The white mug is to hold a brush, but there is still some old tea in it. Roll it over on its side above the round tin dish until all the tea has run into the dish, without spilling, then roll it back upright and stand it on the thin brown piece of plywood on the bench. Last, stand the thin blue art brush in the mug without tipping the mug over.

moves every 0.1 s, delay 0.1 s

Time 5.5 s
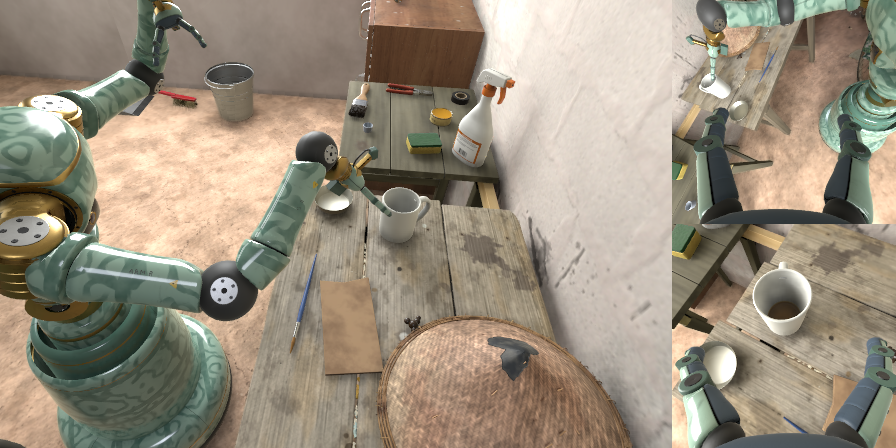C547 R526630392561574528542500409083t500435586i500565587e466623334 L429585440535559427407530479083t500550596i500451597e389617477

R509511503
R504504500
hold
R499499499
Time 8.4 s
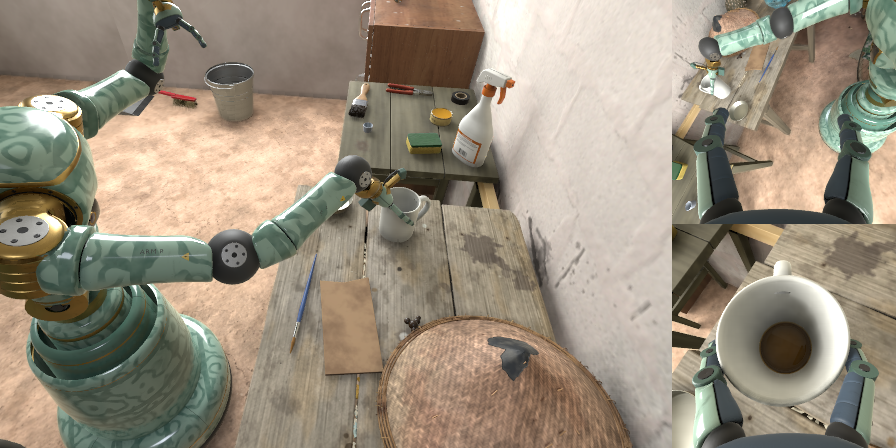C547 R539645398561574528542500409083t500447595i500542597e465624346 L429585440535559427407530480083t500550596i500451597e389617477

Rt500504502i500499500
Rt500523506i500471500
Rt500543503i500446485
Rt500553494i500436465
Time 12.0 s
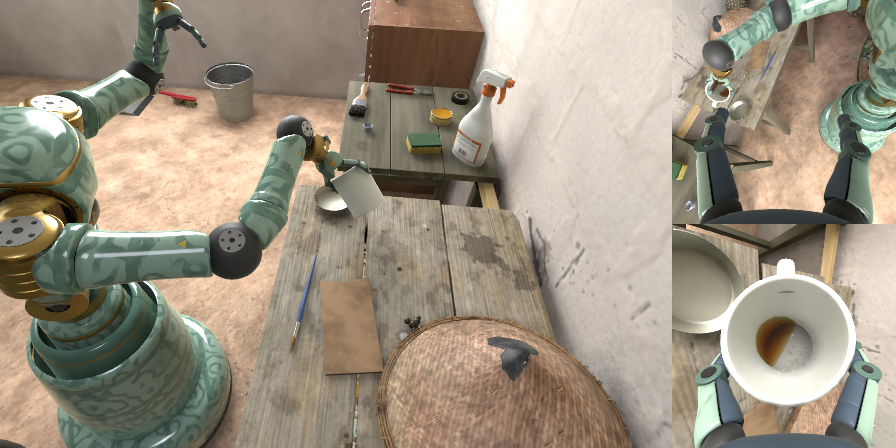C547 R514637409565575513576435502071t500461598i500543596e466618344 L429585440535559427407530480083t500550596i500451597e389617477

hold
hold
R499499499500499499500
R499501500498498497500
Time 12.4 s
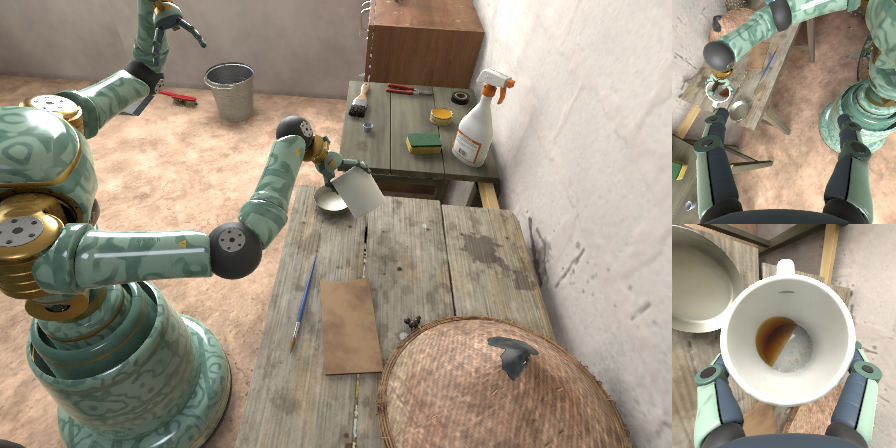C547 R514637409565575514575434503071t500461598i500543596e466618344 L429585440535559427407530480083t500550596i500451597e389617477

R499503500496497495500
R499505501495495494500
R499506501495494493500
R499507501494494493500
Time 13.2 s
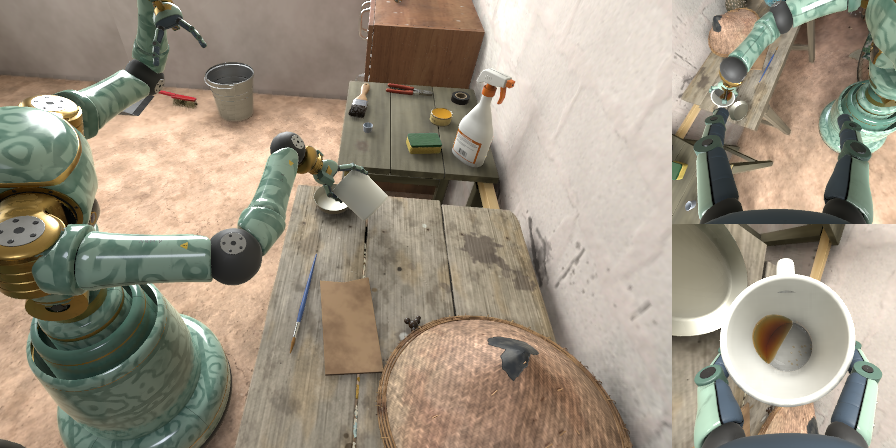C547 R515644411576564514559424526071t500461598i500543596e466620343 L429585440535559427407530480083t500550596i500451597e389617477

R498502501496496494500
R498503501497497495500
R499503500497498496500
R499502500498498496500
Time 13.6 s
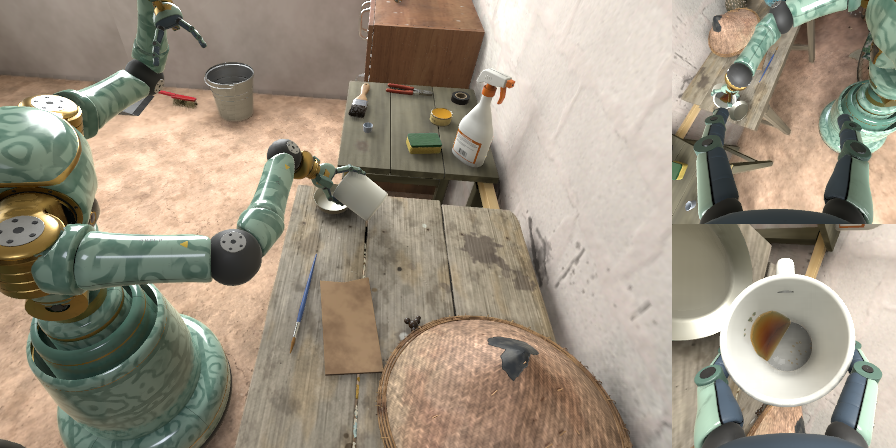C547 R515645411580559514552421533071t500461598i500543596e465621344 L429585440535559427407530479083t500550596i500451597e389617477

R498501500498497496500
R498500500498498496500
R499499500498499496500
R499499500498499497500
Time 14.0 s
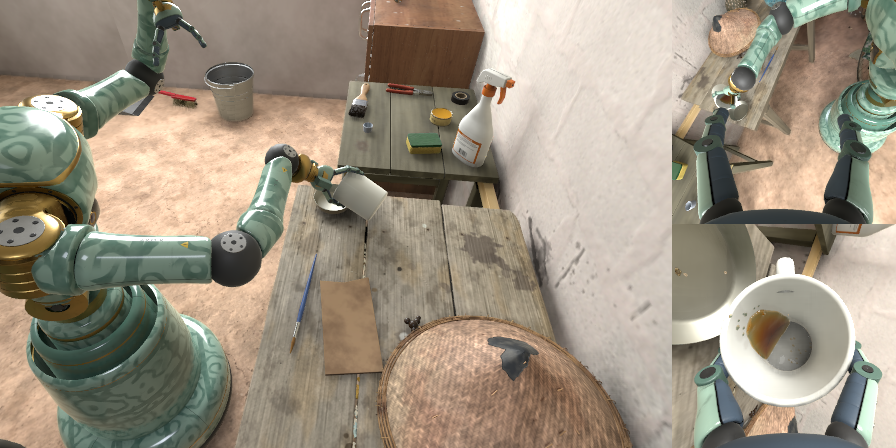C547 R514646412582555515547420537071t500461598i500543596e465622343 L429585440535559427407530480083t500550596i500451597e389617477

R498499499498499497500
R498499499499499497500
R499498500499498497500
R499498500498498497500
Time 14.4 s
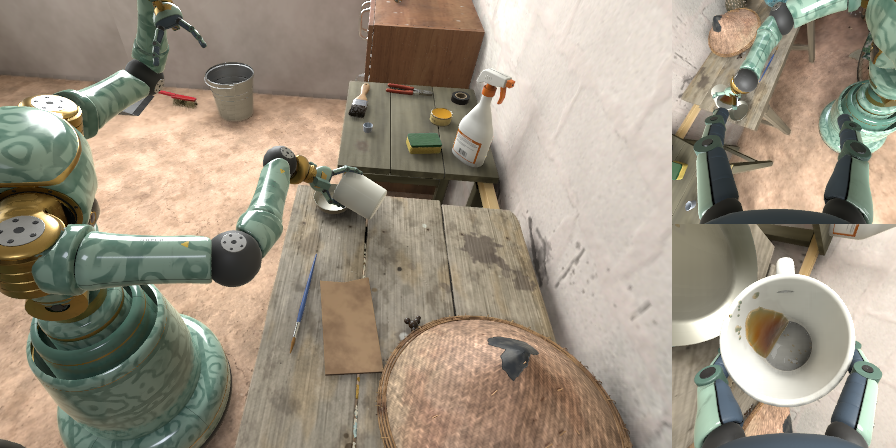C547 R514646412584552516543419539071t500461598i500542596e465622343 L429585440535559427407530480083t500550596i500451597e389617477

R498499499498499497500
R498499500499499497500
R499499500499499497500
R498499500498499497500
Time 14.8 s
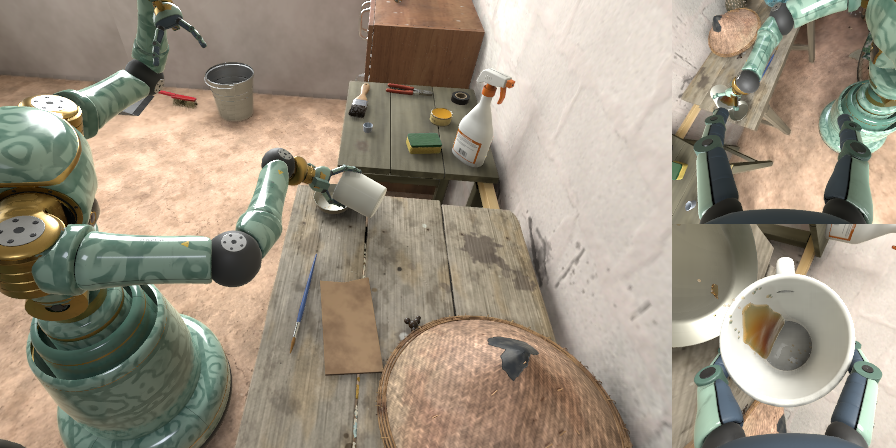C547 R514646413586549516539418542071t500461598i500542596e465622344 L429585440535559427407530480083t500550596i500451597e389617477

R498498499498499497500
R498498499499499496500
R499498499499499496500
R498499500498499497500
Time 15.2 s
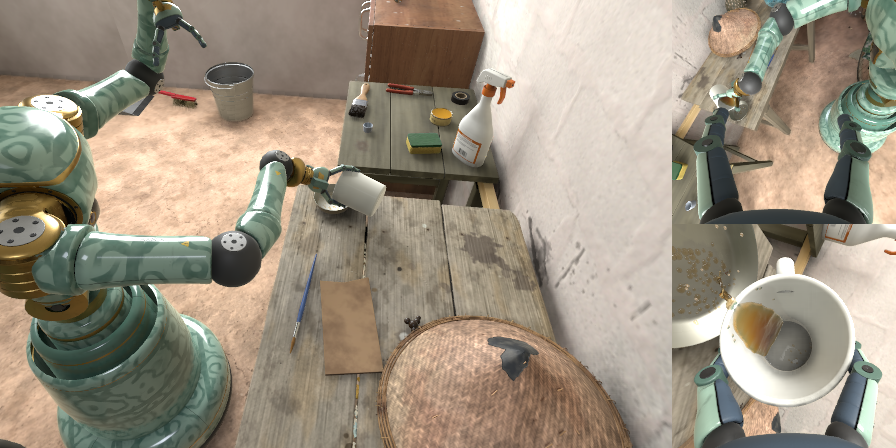C547 R514646413588545516534417545071t500461598i500542596e465622344 L429585440535559427407530480083t500550596i500451597e389617477

R498498500498499497500
R498498500499499497500
R498498500499499497500
R498499500498499496500
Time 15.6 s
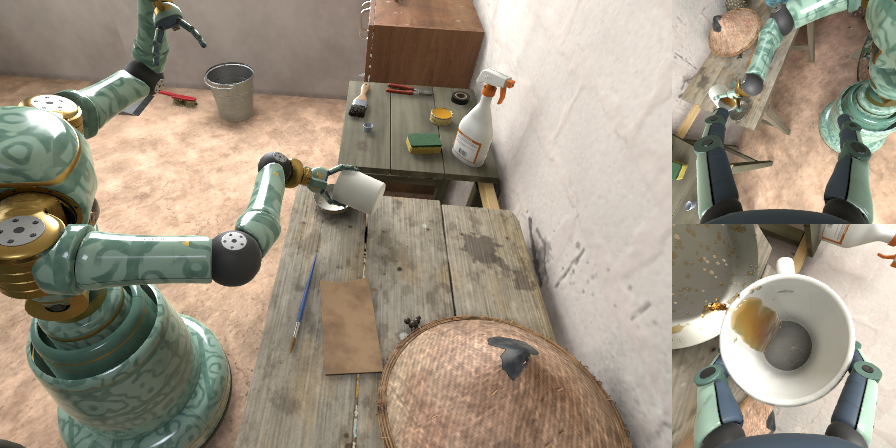C547 R513646414589542516530417547071t500461598i500542596e465622344 L429585440535559427407530480083t500550596i500451597e389617477

R498499499498499496500t500547486i500436463
R498499499498499496500t500547484
R498499500498500496500
R498499500498500495500
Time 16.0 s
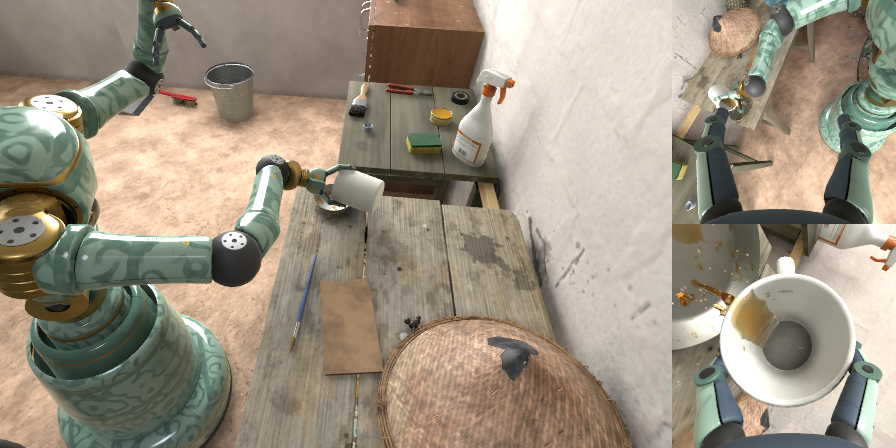C547 R513646414591537516525417550071t500461598i500543596e465623344 L429585440535559427407530480083t500550596i500451597e389617477

R497499500498499495500
R497498500498499495500
R497498500497499494500
R497498500497499492500
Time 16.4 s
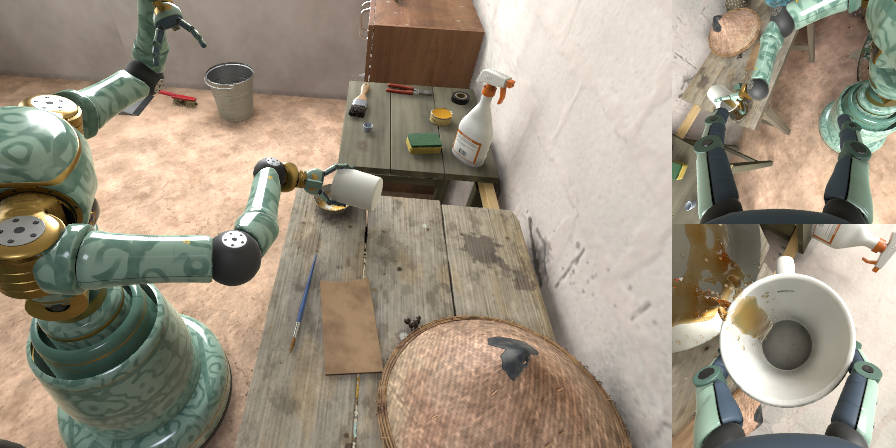C547 R512646414594530516518417553071t500461597i500543596e465623345 L429585440535559427407530480083t500550596i500451597e389617477

R496498501496500491500
R495497501495500490500e499499507
R495497500495500490500e500498506
R496497500496500491500
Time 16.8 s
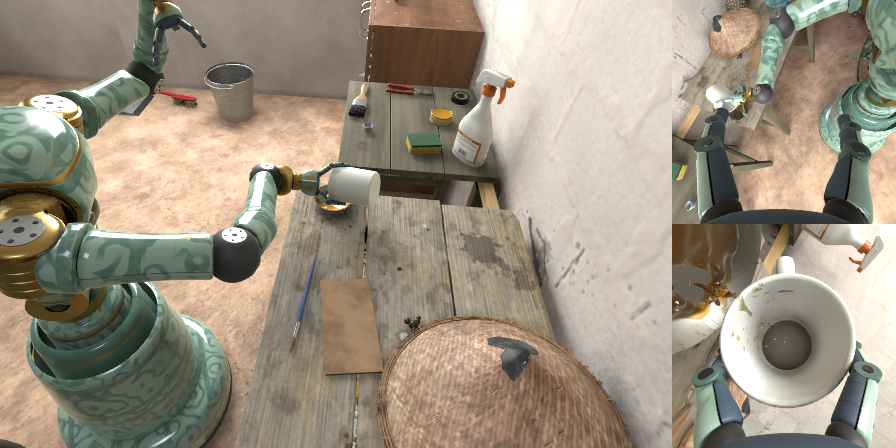C547 R510646415597518515506420559071t500461597i500543596e464623347 L429585440535559427407530479083t500550596i500451597e389617477

R497497500497500494500
R498498500498500496500
hold
hold
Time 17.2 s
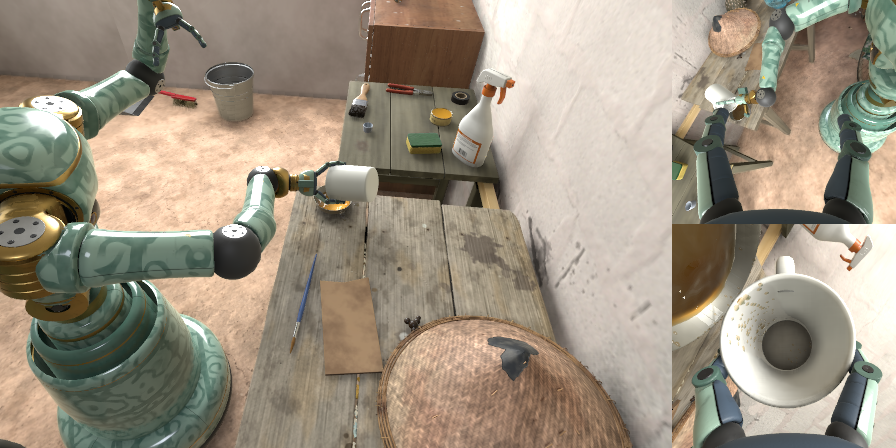C547 R510645416598512514501421562071t500461597i500543596e464623348 L429585440535559427407530480083t500550596i500451597e389617477

hold
hold
hold
hold
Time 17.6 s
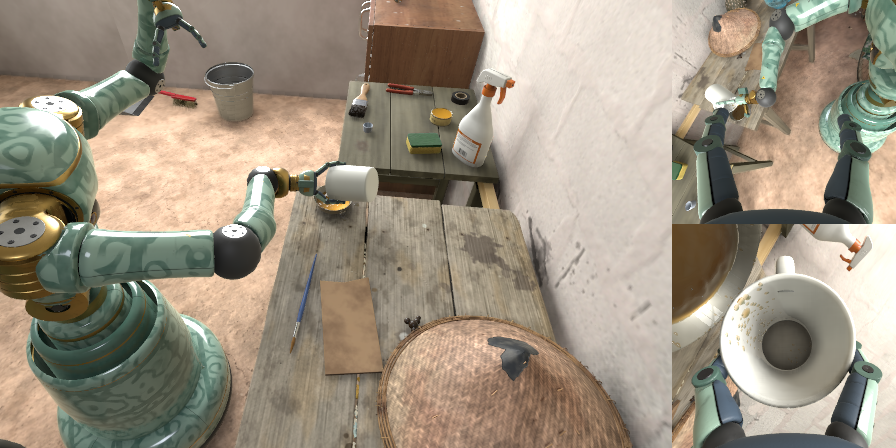C547 R510645416598512514501421562071t500461597i500543596e464623348 L429585440535559427407530480083t500550596i500451597e389617477

hold
R500498498502500502500
R501498498503500505500
R503497497505500510500
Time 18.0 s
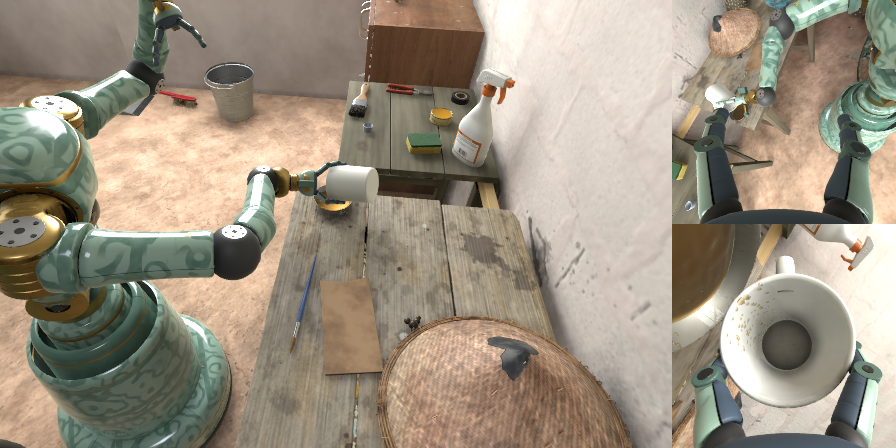C547 R510645415598516515504420560071t500461597i500543596e464623347 L429585440535559427407530480083t500550596i500451597e389617477

R505497497507501514500
R506495495510502517500
R506492493511502519500
R505489490512503521500
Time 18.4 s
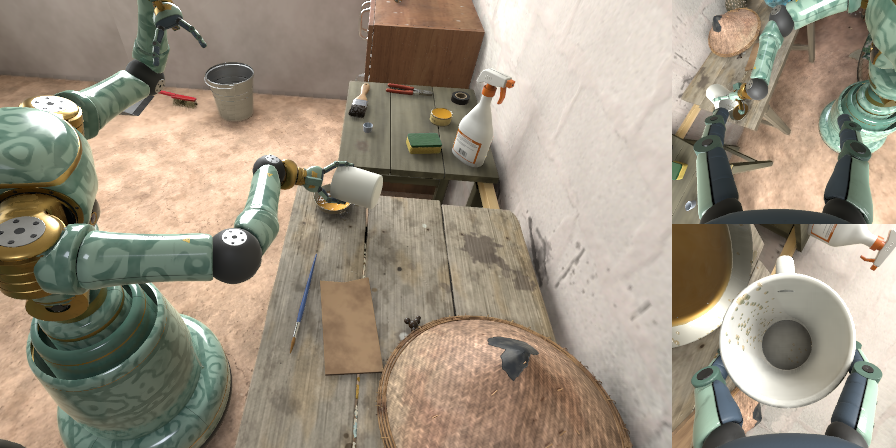C547 R513644414591538516527417548071t500461597i500543596e465622344 L429585440535559427407530480083t500550596i500451597e389617477

R505487486513505522500e502491488
R504485479513507521500e502490484
R502484472514508521500e502492478
R500484464515510521500
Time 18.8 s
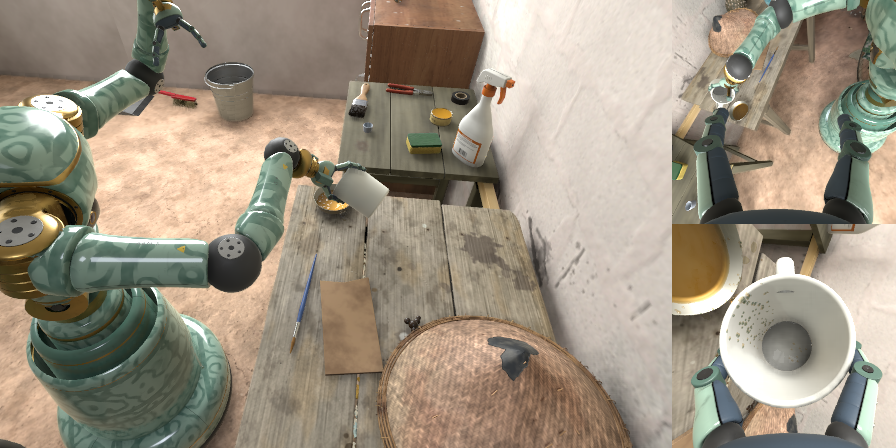C547 R514639405575563519558423528071t500461597i500543596e466618336 L429585440535559427407530479083t500550596i500451597e389617477

R499484458515511520500
R498486456516512519500
R497489455517513518500
R496493454518513517500
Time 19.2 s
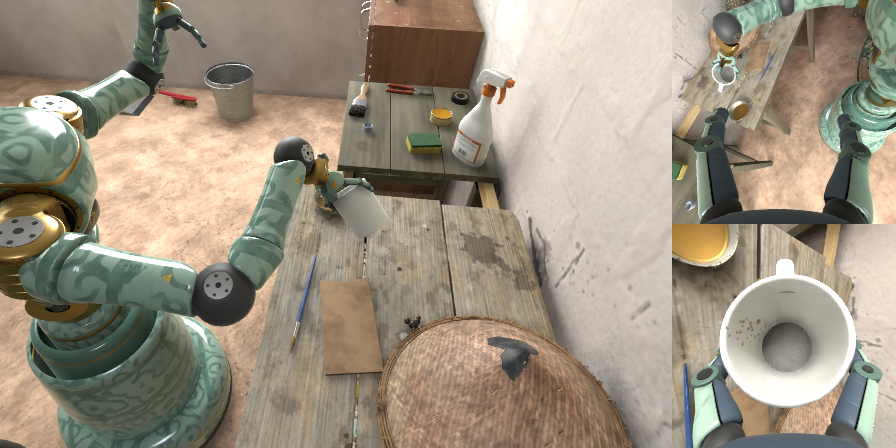C547 R514634387557578524581441498071t500461597i500543596e465618321 L429585440535559427407530480083t500550596i500451597e389617477

R495496453518514515500e488502461
R495498453518515514500
R496500455519515514500
R497503457520515512500
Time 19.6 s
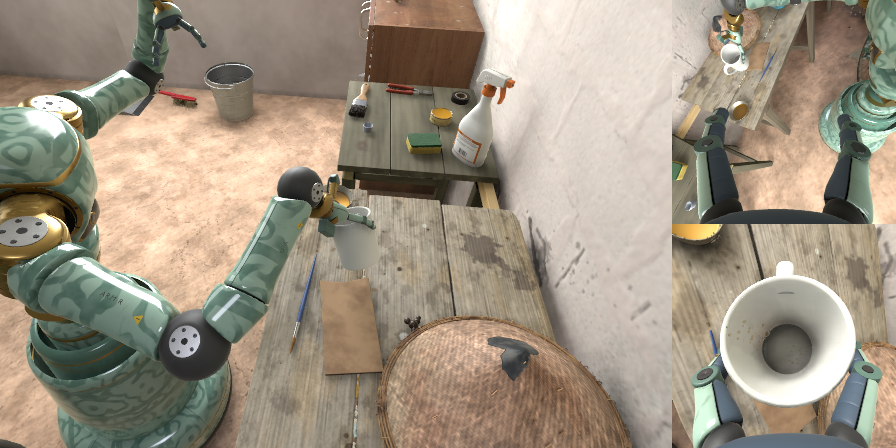C547 R512633367545582536588467466071t500461597i500543596e458619303 L429585440535559427407530480083t500550596i500451597e389617477

R497506460519516510500
R497509466517515509500
R498511473516512507500
R499513482512509505500
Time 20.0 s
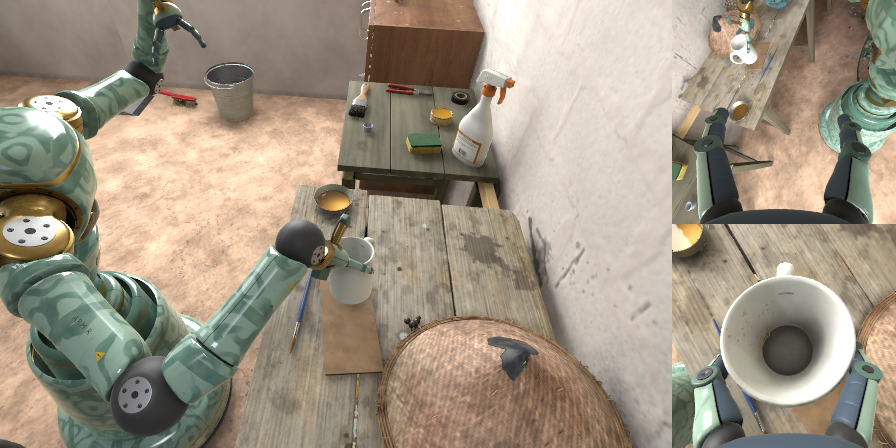C547 R512638351543576549580494440071t500462597i500543596e449621289 L429585440535559427407530480083t500550596i500451597e389617477

R499513490508507503500
R499511496505504501500
R499508498
R499504499
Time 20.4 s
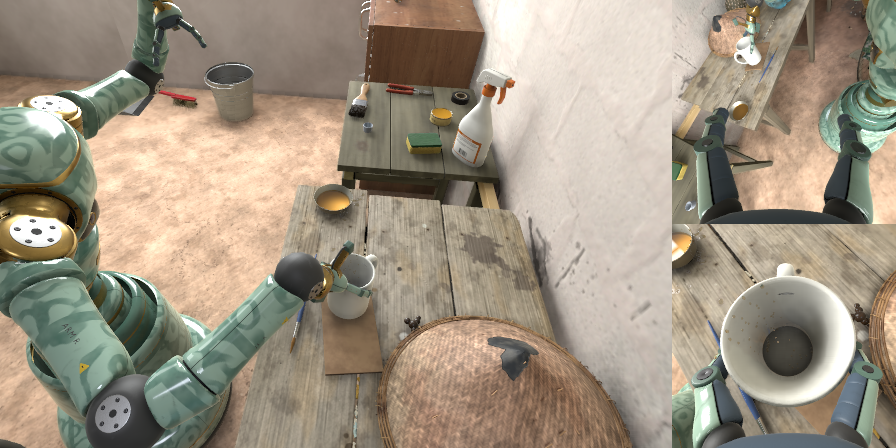C547 R512643349543574551577499436071t500462597i500543596e446622286 L430585440535559427407530480083t500550596i500451597e389617477

R499501500500500500500
R499500500
hold
hold
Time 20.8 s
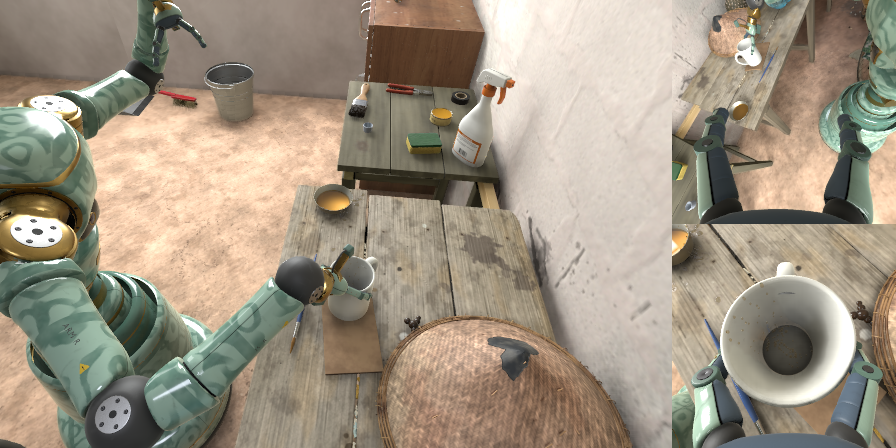C547 R512644349543574552577499436071t500462597i500543596e446623286 L429585440535559427407530480083t500550596i500451597e389617477

hold
hold
R498498501
hold
